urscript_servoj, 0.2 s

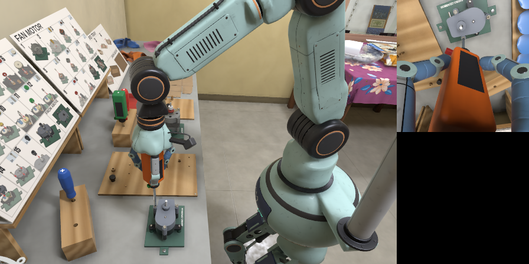R joints -11 10 109 -2 53 -31, 414 84 209, -1 0 -100, 73 68 0, 41, tips 0 -25 146, 23 20 145, -27 10 146. Torso joints 276. Base. Camera 357 527 671, -9 -80 -60, -100 5 8
servoj([-0.1986, 0.1740, 1.9091, -0.0297, 0.9316, -0.5381])
rq_move(182)
set_thumb([0.000, -0.025, 0.146])
set_index([0.023, 0.020, 0.145])
set_middle([-0.027, 0.010, 0.146])
set_torso([0.276])
set_base([0.000, 0.000, 0.0000])

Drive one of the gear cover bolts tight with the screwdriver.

servoj([-0.1958, 0.1621, 1.9003, -0.0227, 0.9504, -0.5517])
rq_move(209)
set_thumb([0.000, -0.001, 0.133])
set_index([-0.006, -0.009, 0.122])
set_middle([0.014, 0.003, 0.124])
